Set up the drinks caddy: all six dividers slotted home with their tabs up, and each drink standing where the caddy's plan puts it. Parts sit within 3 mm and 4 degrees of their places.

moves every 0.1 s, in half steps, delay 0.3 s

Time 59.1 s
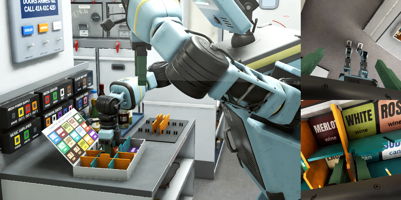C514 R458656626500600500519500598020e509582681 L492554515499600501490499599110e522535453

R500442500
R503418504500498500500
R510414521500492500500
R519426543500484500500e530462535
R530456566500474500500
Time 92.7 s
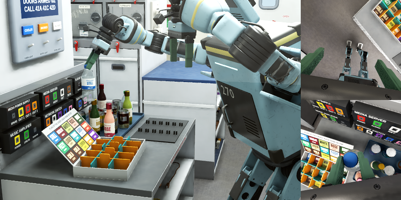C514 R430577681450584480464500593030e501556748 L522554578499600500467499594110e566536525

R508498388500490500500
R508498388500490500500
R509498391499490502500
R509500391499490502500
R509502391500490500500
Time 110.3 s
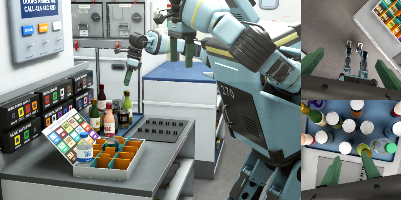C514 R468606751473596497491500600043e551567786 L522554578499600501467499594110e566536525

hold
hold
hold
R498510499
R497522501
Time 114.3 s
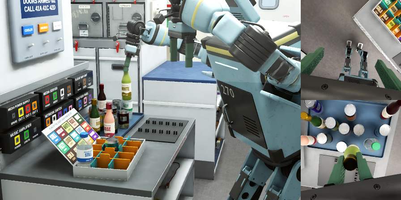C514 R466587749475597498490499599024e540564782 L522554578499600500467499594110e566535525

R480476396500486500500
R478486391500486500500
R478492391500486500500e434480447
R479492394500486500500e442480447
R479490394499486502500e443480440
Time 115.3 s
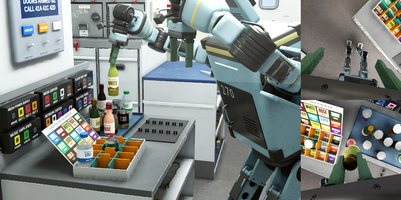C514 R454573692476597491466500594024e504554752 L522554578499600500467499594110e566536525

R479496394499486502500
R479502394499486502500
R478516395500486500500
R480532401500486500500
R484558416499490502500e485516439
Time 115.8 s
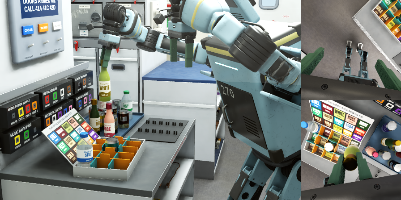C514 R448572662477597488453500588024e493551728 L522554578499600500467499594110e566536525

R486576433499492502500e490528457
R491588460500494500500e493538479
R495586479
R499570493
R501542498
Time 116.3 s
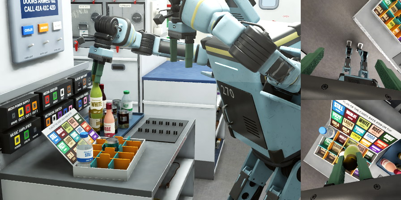C514 R444587638478597486444500583024e489557712 L522554578499600501467499594110e566535525

R501518503
R501504503
hold
hold
R500518500
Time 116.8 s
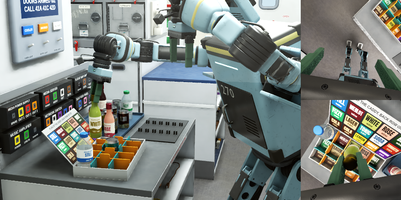C514 R443601637478597486444500583024e489562712 L522554578499600501467499594110e566535525

R498538499498500499500
R498550499
R500550500
R500554500
R502556501
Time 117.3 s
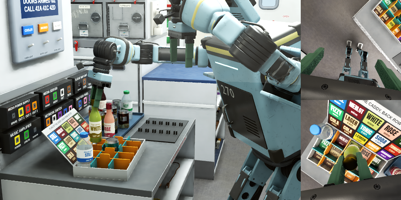C514 R443608637479597485444501583024e489566713 L522554578499600501467499594110e566536525

R503548499
R501538498
R500526500
R500516500
R502508501
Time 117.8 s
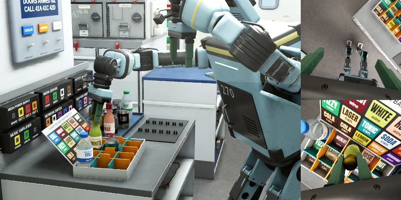C514 R443622636479597485444500583024e489573714 L522554578499600501467499594110e566535525

hold
hold
R500502500500500500512
hold
hold
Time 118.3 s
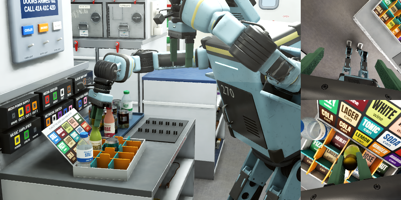C514 R443624636478596485444500583024e489574714 L522554578499600501467499594110e566535525

hold
R500498500500500500506
R500486500
R500468500
R501442503
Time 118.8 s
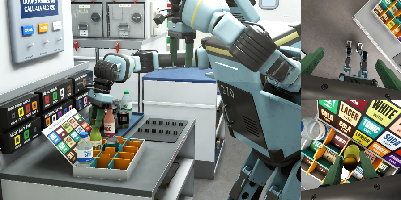C514 R443625636478596485444500583042e489574714 L522554578499600501467499594110e566536525

R503426513500502500500
R506436547500512500500
R511460581501520498500
R513480600501526498500
R514490603500526500500
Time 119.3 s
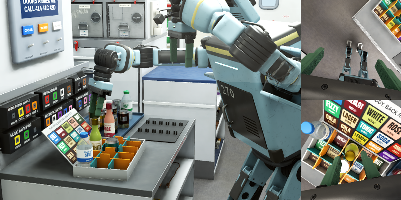C514 R444610641478596486447500585042e489568718 L522554577499600501467499594110e566535525

R514496603500526500500e530494584
R513496605501528498500e535492582
R513496605501528498500
R514496603501526498500
R514496598500524500500
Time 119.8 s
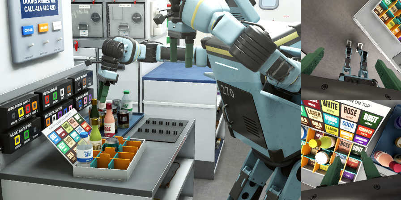C514 R447607667475596491467500595042e495567737 L522554578499600501467499594110e566536525

R510498588500522500500
R506508559501516498500
R503516530501508498500
R501512512
hold
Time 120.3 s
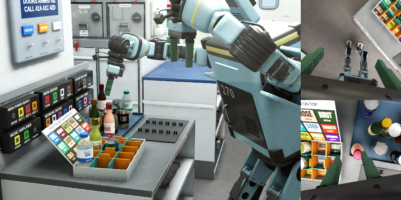C514 R450606694475597497491501600042e507567758 L522554578499600501467499594110e566536525

hold
R501516498502502501500
R499534497
R499554497
R499562497
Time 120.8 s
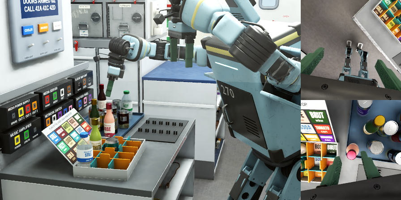C514 R451609695474597498493500600042e508568759 L522554578499600501467499594110e566536525

R501556498
R500540500
R500520500
R500506500
hold
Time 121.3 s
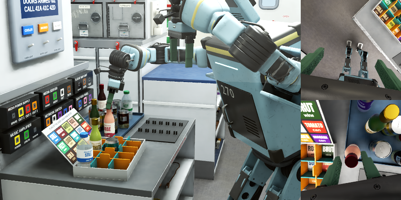C514 R451623695474597499493500600042e508572759 L522554578499600501467499594110e566536525

R500500500500500500495
hold
R500500500500500500495
hold
R500500500500500500495
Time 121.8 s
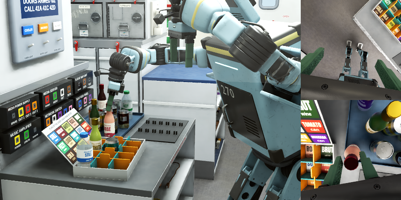C514 R451624695474597499493500600037e508573759 L522554578499600501467499594110e566536525

hold
R500500500500500500495
hold
R500500500500500500495
hold
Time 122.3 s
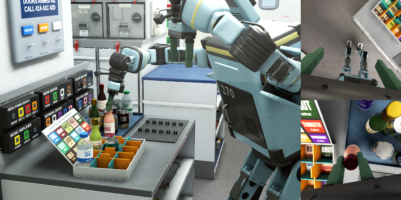C514 R451624695474597498493500600025e509573759 L522554578499600501467499594110e566536525

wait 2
R500486500e501488503
R500468500
R500442500
R501426494499498502500
R497430465499488502500
R493442432500476500500
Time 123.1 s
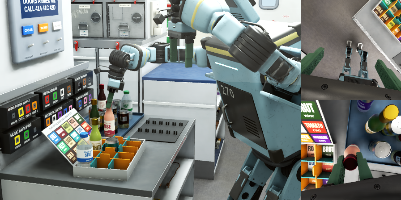C514 R451618695475597499493500600025e508570759 L522554578499600501467499594110e566536525

R491458411500468500500
R490470403500466500500
R490474403500466500500e460484431
R490474403499466502500e464482429
R491476411499468502500e472486435
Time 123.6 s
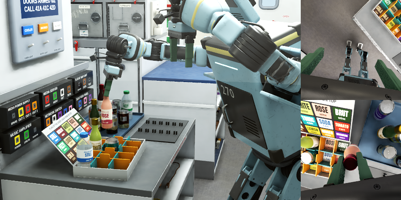C514 R449604676476597493471500596025e499566746 L522554577499600501467499594110e566536525

R493482419500470500500
R496494445499480502500
R498508472499490502500
R498508490
hold
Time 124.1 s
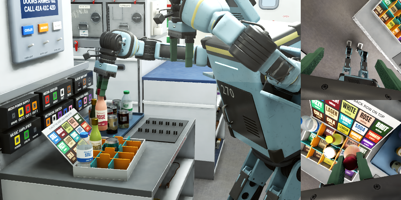C514 R447599654478597486446500584025e492563729 L522554577499600501467499594110e566535525

hold
R502498501
R502500501
R499516502
R497534501501500498500
R497548501
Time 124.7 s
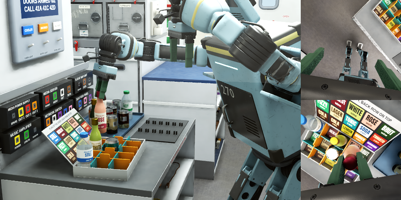C514 R447601652478596485444500583025e492563728 L522554578499600501467499594110e566535525

R500552500
R502556501
R500554500
R503548499
R502540501
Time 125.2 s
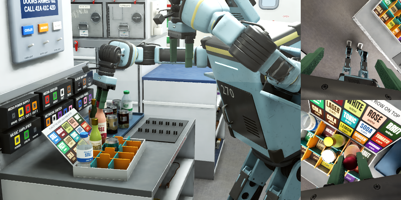C514 R446614653479597486444500583025e492570729 L522554578499600501467499594110e566536525

R500526500
R500518500
hold
hold
hold
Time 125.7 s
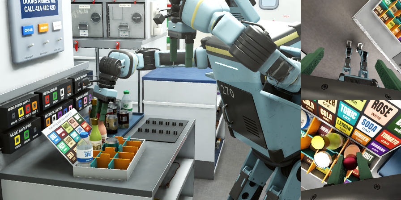C514 R446624653479597486444500583025e492574729 L522554578499600501467499594110e566535525

R500504500498500499511
hold
hold
hold
R500498500
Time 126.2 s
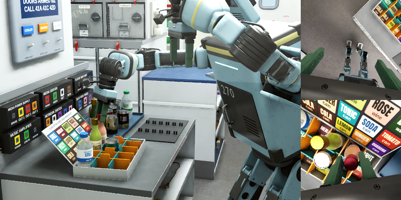C514 R446625653479597485444500583036e492575730 L522554578499600501467499594110e566536525

R500486500
R501472503
R501450507
R502440519502504501500
R504462551500512500500
R506492583500520500532e525490566
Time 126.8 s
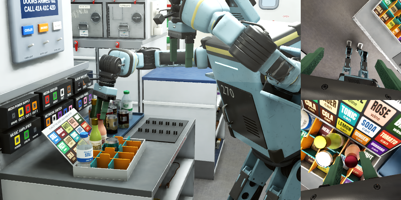C514 R446618653479597485444500583036e492572730 L522554578499600501467499594110e566536525

R507510599500522500500
R508514597500522500500
R508516597500522500500
R508518596501522498500
R508518597501524498500
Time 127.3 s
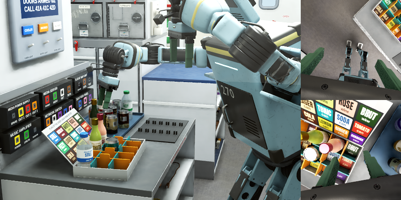C514 R448615675476596489459500591067e500570747 L522554578499600501467499594110e566536525

R508516597500524500500
R508516597500522500500
R507518595500522500500
R507526584500520500500
R505532567500516500500
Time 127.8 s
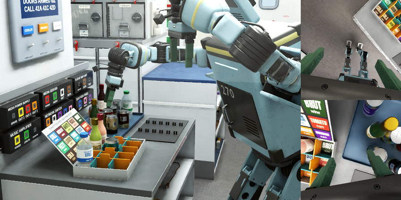C514 R450620702475597495480500598068e513571764 L522554578499600501467499594110e566536525

R503534539
R501528516500504500500
R500516504
R500506500500500500500
hold
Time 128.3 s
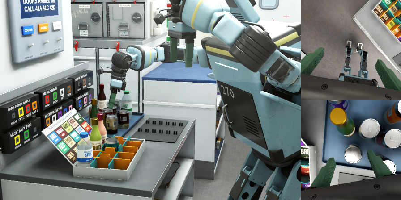C514 R451627717474597497492501600068e521571771 L522554578499600501467499594110e566536525

hold
R501512498
R501528498
R500546500
R498554499e496506496
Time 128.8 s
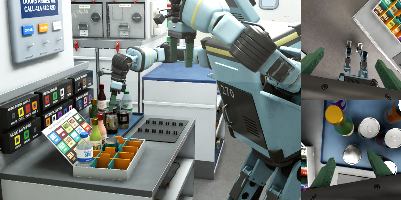C514 R451629717474597497492501600068e521572771 L522554578499600501467499594110e566536525

R500548500
R500532500500500500500
R502518501
R500506500
hold
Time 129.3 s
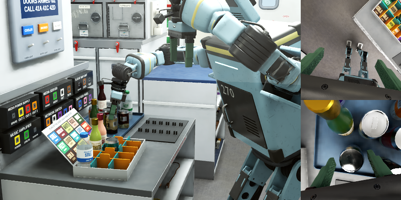C514 R451641717474597498492500600068e521574770 L522554578499600501467499594110e566535525

R500500500500500500495
hold
R500498500500500500495
hold
R500500500500500500495
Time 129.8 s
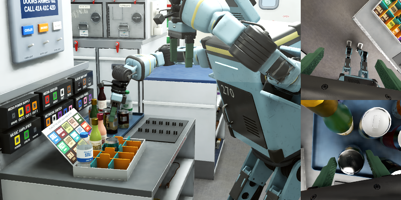C514 R451642717474597498492500600063e521574770 L522554578499600501467499594110e566535525

hold
R500500500500500500495
hold
hold
hold
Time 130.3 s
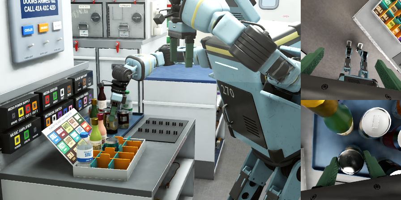C514 R451642717474597498493500600052e521574770 L522554578499600501467499594110e566535525

R500484500500500500495
R500466500
R501440498
R502418496
R502406487500498500500
R500400473500494500500
R501404453500490500500
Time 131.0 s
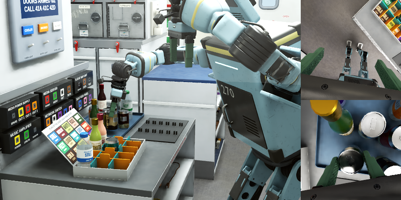C514 R451632717474597498493500600051e521572771 L522554578499600501467499594110e566535525

R502418436500488500500e461478467
R504432419500484500500
R503446408500482500500
R504462402500480500500
R504470397500480500500
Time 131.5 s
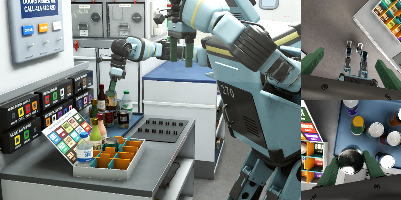C514 R452607705475597495484501599051e513567764 L522554578499600501467499594110e566536525

R505474395500480500500
R505476395500478500500e456482431
R503476394499478502500
R505476395499480502500
R505476395500478500500
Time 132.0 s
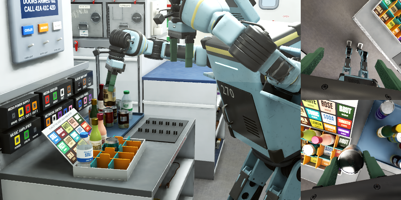C514 R453598677477597491465500594051e499563746 L522554578499600500467499594110e566536525

R505476395500478500500
R506480394500478500500
R505490395500480500500
R504510397499480502500
R504530402497480501500
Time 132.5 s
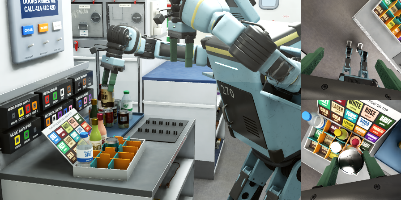C514 R455592647479597486447500585051e490559722 L522554578499600500467499594110e566536525

R504558419498484499500
R502580441500488500500
R503592463500492500500
R501586480499496502500
R499566493
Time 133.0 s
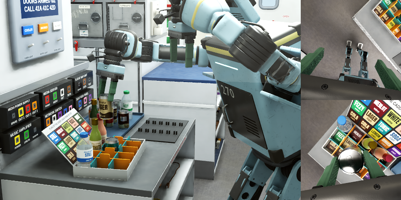C514 R456600621482597483433501574051e488564702 L522554577499600501467499594110e566536525

R501542498e501514503
R502518501
hold
hold
R499500502
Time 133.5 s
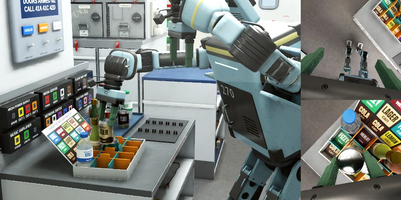C514 R456618617481597482431500572051e488571701 L522554578499600501467499594110e566535525

hold
hold
R500518500
R503536499499500497500
R502550501
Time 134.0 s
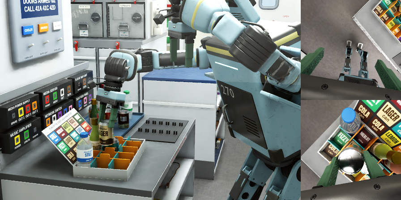C514 R456619617481597482431500572051e488571701 L522554578499600501467499594110e566536525

R500552500
R500556500
R500554500
R500550500
R500540500
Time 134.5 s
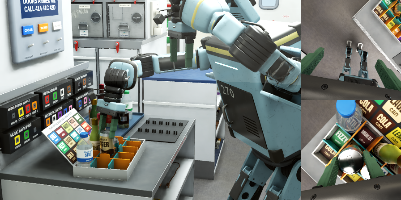C514 R456632617483597482431501572051e489578701 L522554578499600501467499594110e566536525

R500528500
R501518498
hold
R500502500
hold
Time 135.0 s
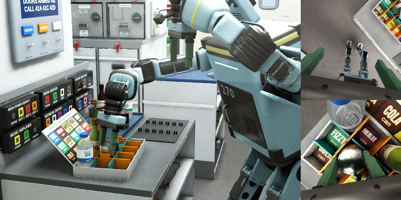C514 R456642617483597482431501572051e490583701 L522554578499600501467499594110e566535525

hold
R500504500500500500511
hold
hold
R500498500
R500490500
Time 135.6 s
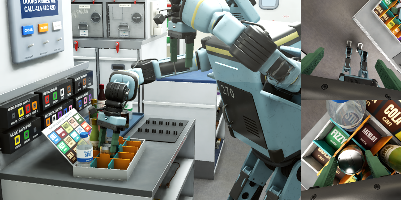C514 R456643617482597482431501572062e490584701 L522554578499600501467499594110e566536525

R500476500
R499452502
R501428503
R499410511500498500506
R496404527
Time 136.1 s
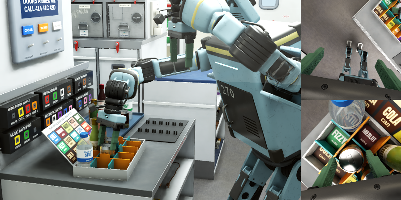C514 R456637618482597482431501572062e489581701 L522554578499600501467499594110e566536525

R491410549
R487428572500498500500
R485450589
R483472598500498500500
R481490602
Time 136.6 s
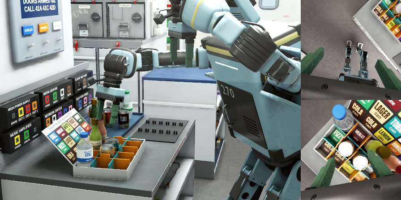C514 R454613628482597481430501571068e488570711 L522554577499600501467499594110e566536525

R482500605501498498500e524496588
R481504607501496498500
R482504605
R482504605500498500500
R482502605
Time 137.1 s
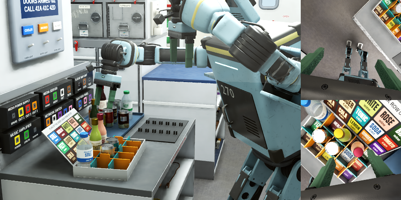C514 R449609657483597481428501569068e494568735 L522554578499600501467499594110e566536525

R481504607500498500500
R482504605500498500500
R480504604500498500500
R479504606500496500500
R482504605
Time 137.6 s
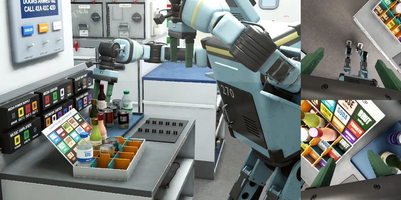C514 R444610686483596480427501568068e504570754 L522554578499600501467499594110e566536525

R482502605502498501500
R483510603502498501500e530492530
R482524600500498500500
R483544583
R489568559
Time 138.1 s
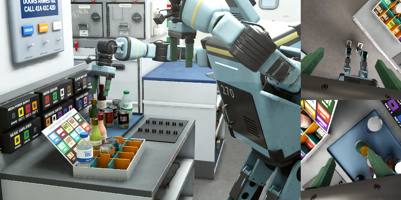C514 R439612715483597480425501566068e514569765 L522554578499600501467499594110e566535525

R494568535
R497552514
R499530502
hold
hold
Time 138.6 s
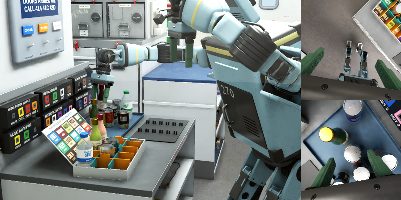C514 R436626730483597480424501565068e517572768 L522554578499600501467499594110e566536525

R500498500500498500500
R500500500
R500500500500500500500
R500506500
R499518497
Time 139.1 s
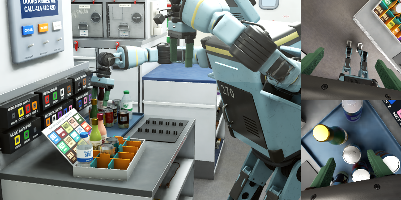C514 R436628730483597480424500565068e517573768 L522554578499600501467499594110e566535525

R499536497
R498554499500502500500
R500554500
R500542500
R500524500
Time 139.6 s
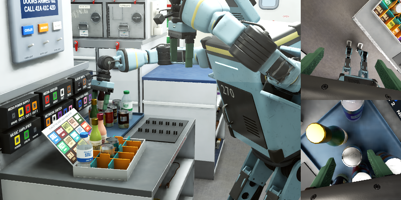C514 R436636730483597480424500566068e517575767 L522554578499600501467499594110e566535525

hold
R500502500
R500500500500500500495
hold
R500500500500500500495
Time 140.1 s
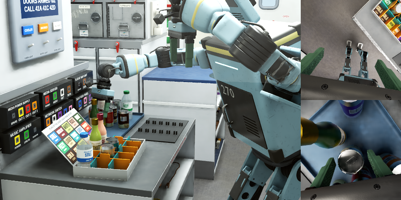C514 R436642730483597480425500566068e517577767 L522554578499600501467499594110e566535525

hold
R500500500500500500495
hold
R500500500500500500495
hold
